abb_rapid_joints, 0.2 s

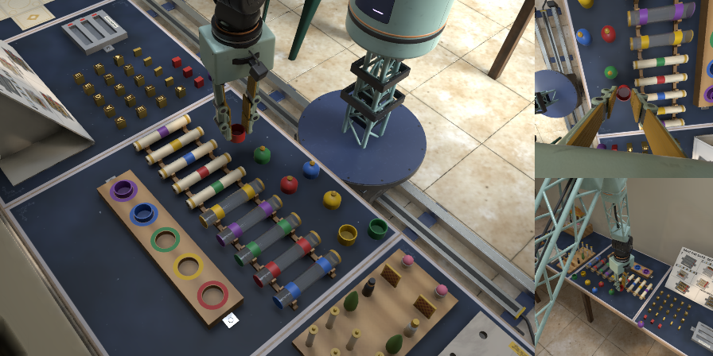R joints -10 47 114 0 18 -65, 719 123 87, 0 0 -100, 96 -26 0, 35. Torso joints 224. Base. Camera 1202 711 896, -43 -43 -79, -75 66 5
MoveAbsJ [-10.2,47.5,114.3,0.0,18.2,-64.6], vmax, fine, tool0;
g_MoveTo 35.1;
Set_torso [223.8];
Set_base [0.0,0.0,0.0];

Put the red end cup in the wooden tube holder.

MoveAbsJ [-12.2,48.0,108.5,0.0,23.7,-62.6], vmax, fine, tool0;
g_MoveTo 25.8;
Set_base [0.0,0.1,0.0];
